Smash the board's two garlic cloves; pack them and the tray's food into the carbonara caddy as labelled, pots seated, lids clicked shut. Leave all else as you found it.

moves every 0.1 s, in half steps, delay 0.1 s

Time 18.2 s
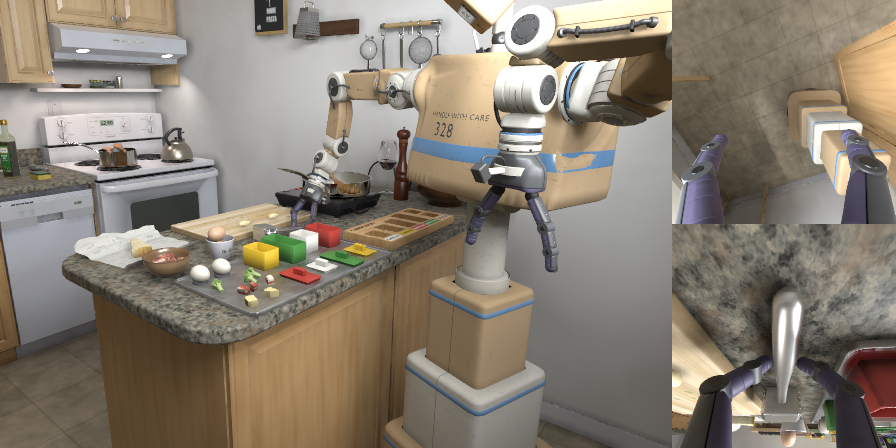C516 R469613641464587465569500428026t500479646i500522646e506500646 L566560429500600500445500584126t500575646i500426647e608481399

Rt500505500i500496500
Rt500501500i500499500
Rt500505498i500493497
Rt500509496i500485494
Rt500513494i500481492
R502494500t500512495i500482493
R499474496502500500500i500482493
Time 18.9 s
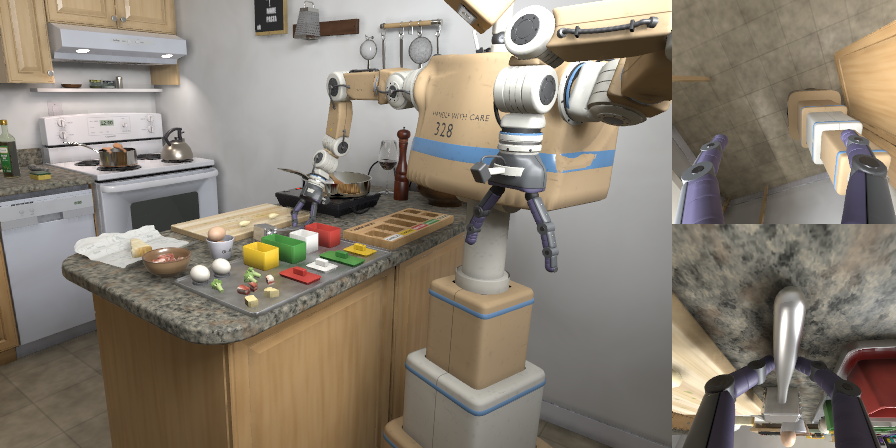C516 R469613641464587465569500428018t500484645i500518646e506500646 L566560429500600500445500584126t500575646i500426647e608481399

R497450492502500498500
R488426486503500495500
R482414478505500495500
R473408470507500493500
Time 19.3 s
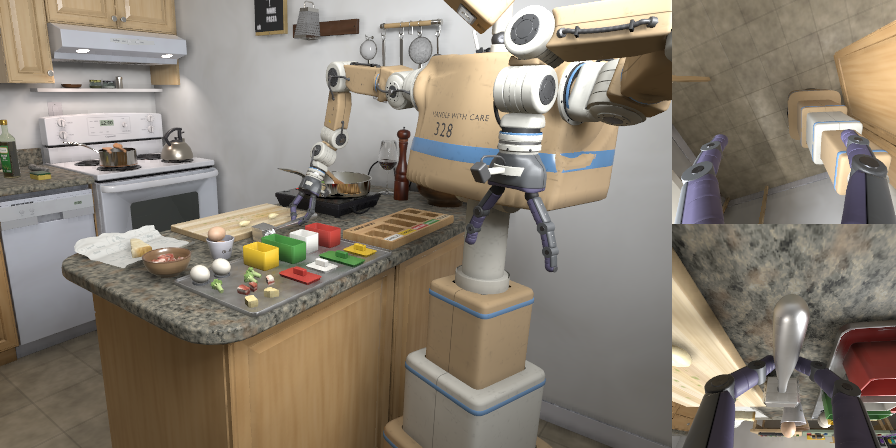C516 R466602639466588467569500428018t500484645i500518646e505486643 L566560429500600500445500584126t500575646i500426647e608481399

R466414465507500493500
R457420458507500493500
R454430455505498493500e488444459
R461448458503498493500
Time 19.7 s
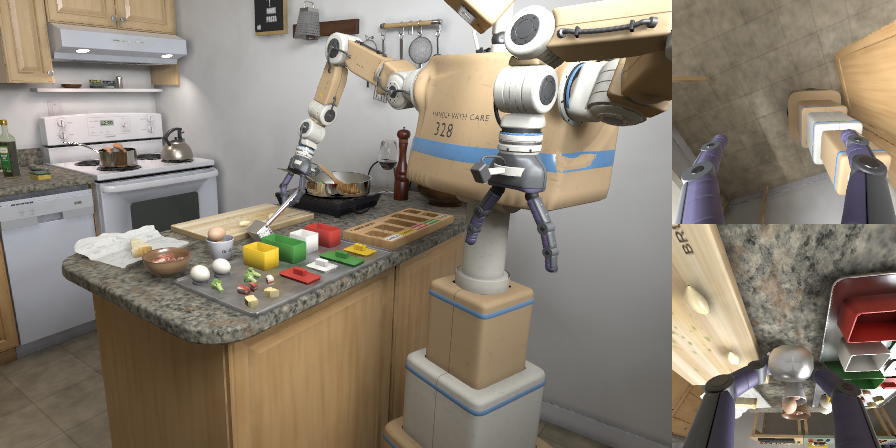C516 R458586631470591473569501428018t500484645i500518646e504470636 L566560429500600500445500584126t500575646i500426647e608481399

R468464467503500495500
R483478480
hold
hold
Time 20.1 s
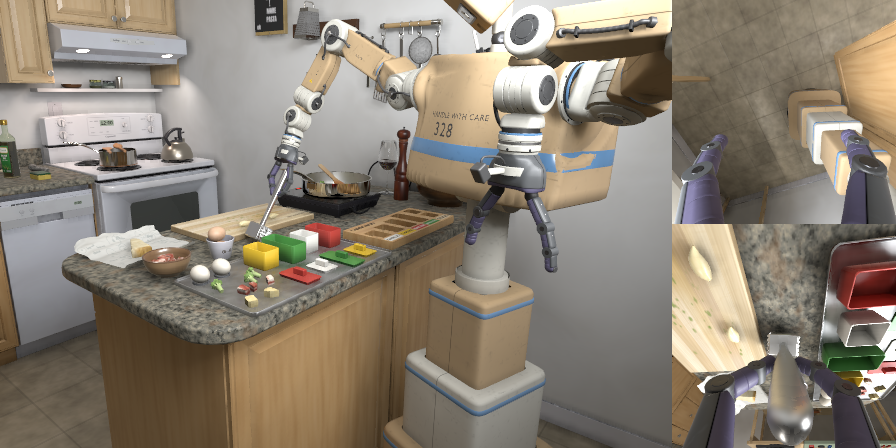C516 R453580625473593474569500428018t500484645i500518646e503467632 L566560429500600500445500584126t500575646i500426647e608481399

hold
hold
hold
R492490487505500495500
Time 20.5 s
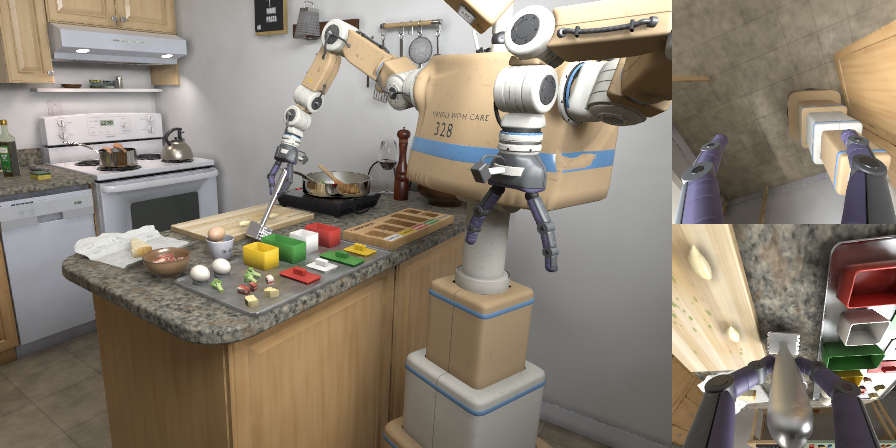C516 R453580626473593474569500428018t500484645i500518646e503467632 L566560429500600500445500584126t500575646i500426647e608481399

R478486475512500488500
R466484463518500483500
R459486456521500478500
R454490453523500476500
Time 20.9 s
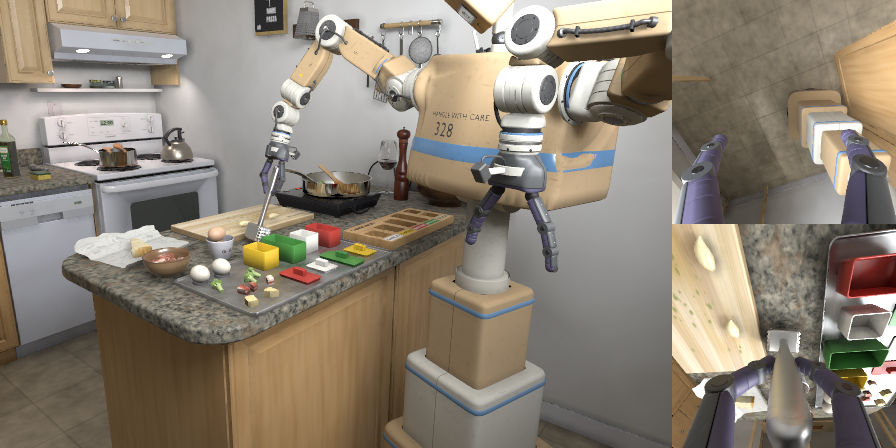C516 R446578619484598485569500428018t500484645i500518646e495465622 L566560429500600500445500584126t500575646i500426647e608481399

R456494452523500476500
R463498457519500481500
R472500466514500486500
R487500482
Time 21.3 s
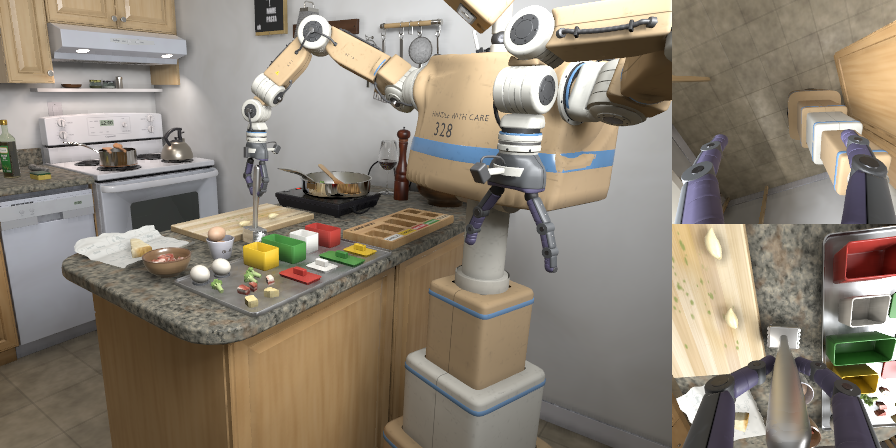C516 R438578611499600499569500428018t500484645i500518645e485469606 L566561429500600500445500584126t500575646i500426647e608481399

R499498494
hold
hold
R502498500500500500500t500509497i500486496e499506506
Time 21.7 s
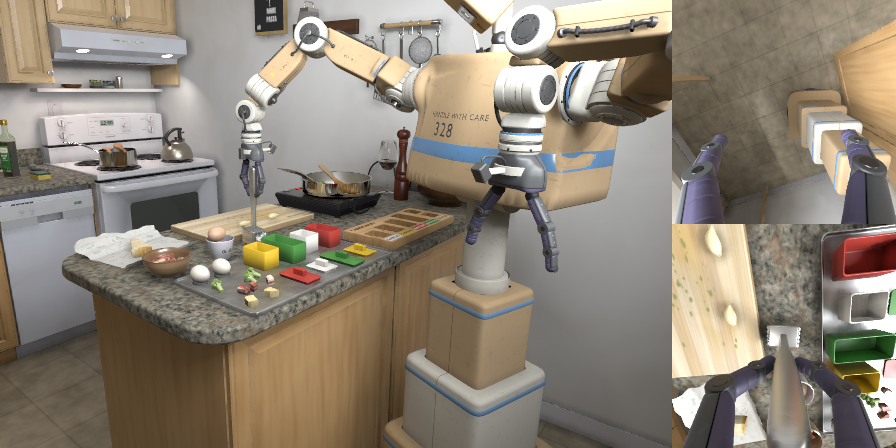C516 R437578610500600500569500428018t500484645i500518645e484469605 L566560429500600500445500584126t500575646i500426647e608481399

R502498500t500503499i500495499e499508508
R502502500t500499500i500501500e497510509
R502508500t500497500i500503500e495514505
R502518502t500496500i500504500e490520502
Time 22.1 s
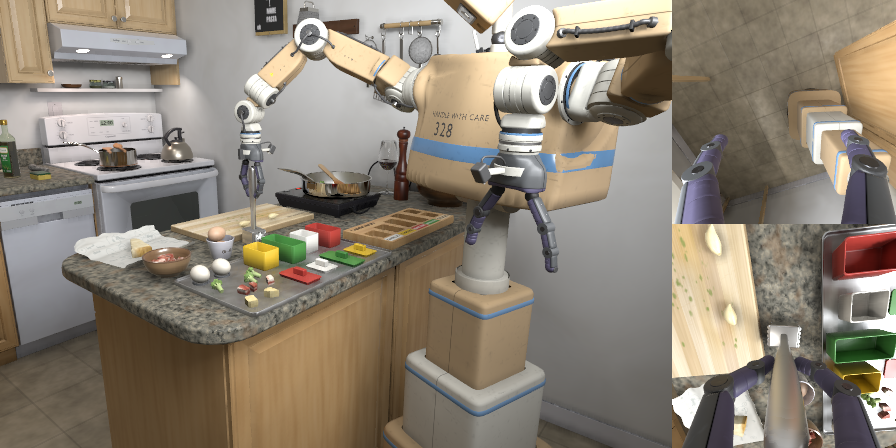C516 R437579610500600500569500428021t500481646i500519646e484471607 L566560429500600500445500584126t500575646i500426647e608481399

R502522502
Rt500497500
R504508501t500497500
Ri500501500
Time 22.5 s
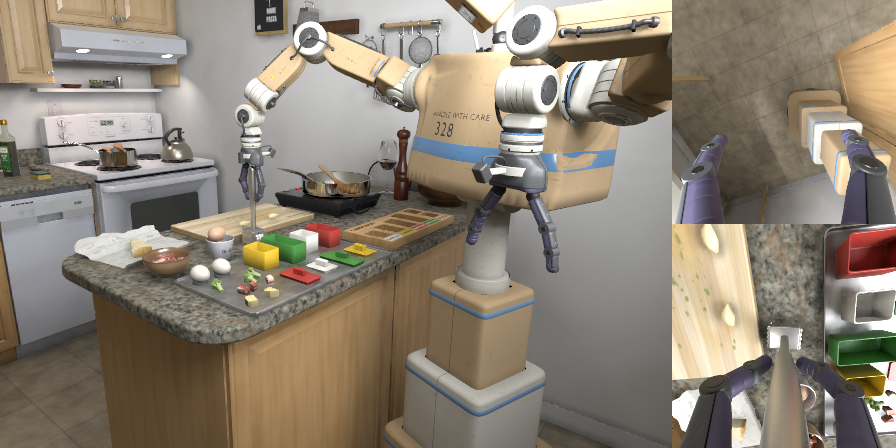C516 R437581610500600500569500428028t500477646i500522646e483473608 L566561429500600500445500584126t500575646i500426647e608481399

hold
R504508501i500501500
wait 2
Rt500504500i500496500
R504506501
Ri500496501
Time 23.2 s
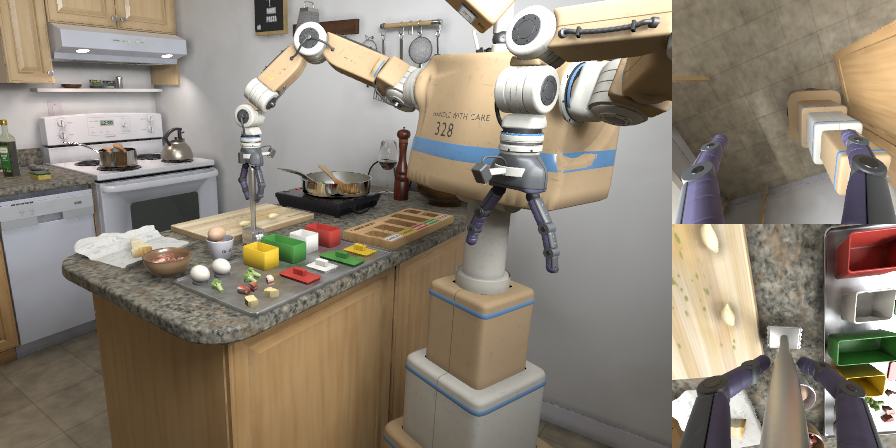C516 R437581610500600500569500428027t500478646i500522646e483473608 L566561429500600500445500584126t500575646i500426647e607481399

Rt500504500i500496500
Rt500504500i500496500
Rt500504500i500495500
Rt500501500i500499500
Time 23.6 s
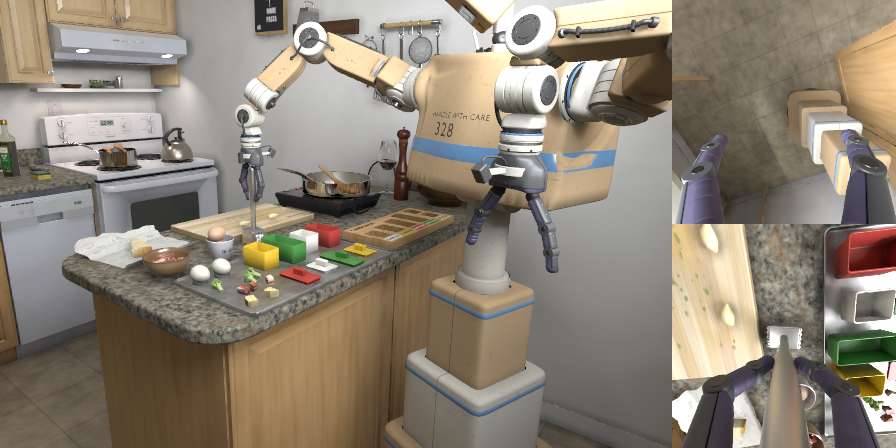C516 R437581610500600500569500428019t500482646i500518647e483473608 L566561429500600500445500584126t500575646i500426647e608481399

Rt500509496i500485494
Rt500519491i500472485
Rt500525487i500463478
Ri500464479
R502502502t500525488
R502482502
R502458502
R502426500
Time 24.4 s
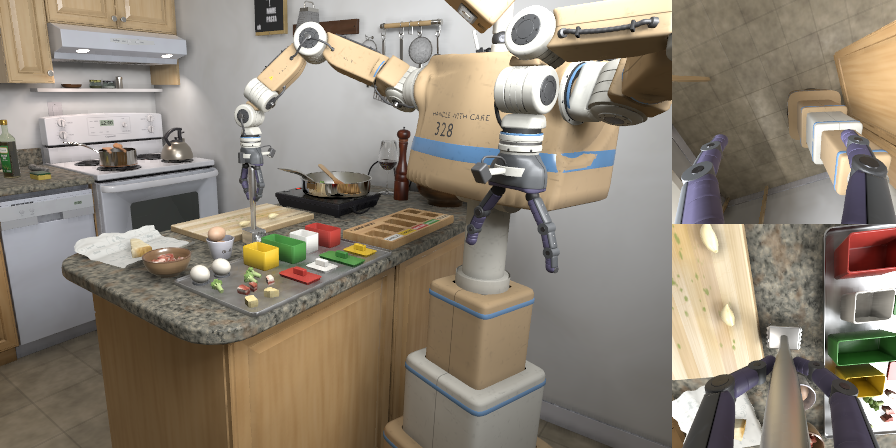C516 R437579610500600500569500428015t500484645i500516646e484470608 L566560429500600500445500584126t500575646i500426647e608481399

R504406501
R498402512e525462502
R489412532
R476432556500498500500
